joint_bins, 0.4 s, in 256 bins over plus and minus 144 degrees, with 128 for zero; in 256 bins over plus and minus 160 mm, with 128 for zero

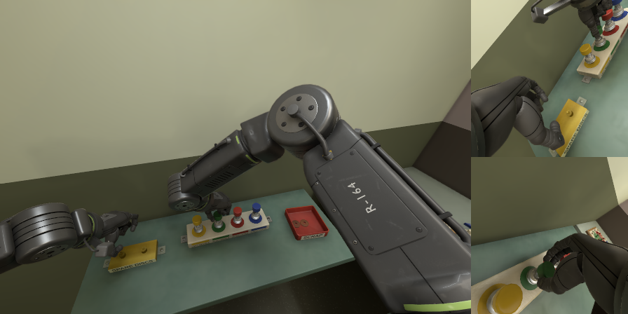R joints 115 1 -135 93 93 -77 146, 520 -71 845, 0 0 -100, 46 -89 0, 26, tips 11 19 105, 20 58 105, 5 58 106, -8 36 47, -18 35 43. L joints 89 62 -96 128 58 -59 51, 471 167 885, 0 0 -100, -92 40 0, 24, tips 13 -14 91, 14 -65 92, 5 -37 62, -8 -34 55, -18 -32 50. Torso joints 635. Base. Camera 139 -22 1324, 79 -22 -56, -27 -96 0

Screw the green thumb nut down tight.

127 143 131 142 101 141 103 106 128 124 128 128 129 128 128 131 128 128 128 130 128 127 129 128 128 128 128 128 128 128 77 128 128 128 128 128 128 128 128 128 128 128 128 128 128 128 128 128 128 128
